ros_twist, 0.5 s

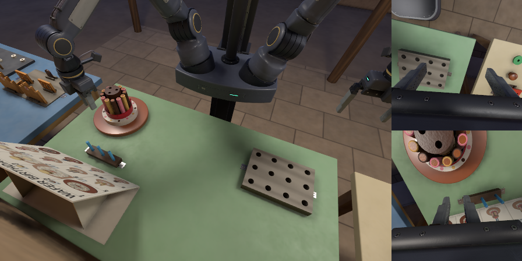R 477 -419 177, 0 0 -100, 32 95 0, 24. L 331 438 265, 0 0 -100, 0 100 0, 110. Base. Camera 851 68 659, -61 -16 -78, -28 96 3

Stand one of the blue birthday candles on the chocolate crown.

right_twist: {linear: {x: 0.158, y: 0.023, z: -0.105}, angular: {x: 0.00, y: 0.01, z: 0.02}}
right_gripper: {position: 0.024}
left_twist: {linear: {x: 0.000, y: 0.000, z: 0.000}, angular: {x: 0.00, y: 0.00, z: 0.00}}
left_gripper: {position: 0.110}
cmd_vel: {linear: {x: 0.000, y: 0.000}, angular: {z: 0.000}}
